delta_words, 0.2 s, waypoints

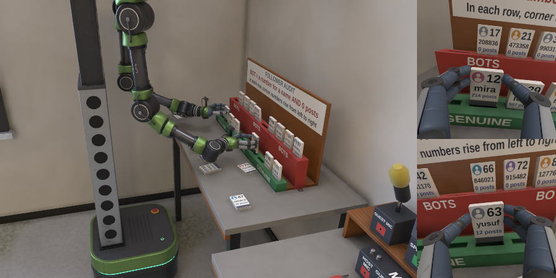R 219 715 1517, 96 0 27, 27 0 -96, 53, tips 0 -34 145, 12 36 147, -12 36 146. L 104 711 1899, 96 0 29, 29 0 -96, 53, tips 0 35 145, 12 -35 147, -12 -35 147. Base. Camera 824, 1 43 90, 100 -1 0

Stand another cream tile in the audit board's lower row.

R left 1 down 10 away 2 cw 1 close 15t500516497i500487498m500487498 L left 1 down 9 tipaway 0 close 15t500486497i500513498m500512498 B500500500
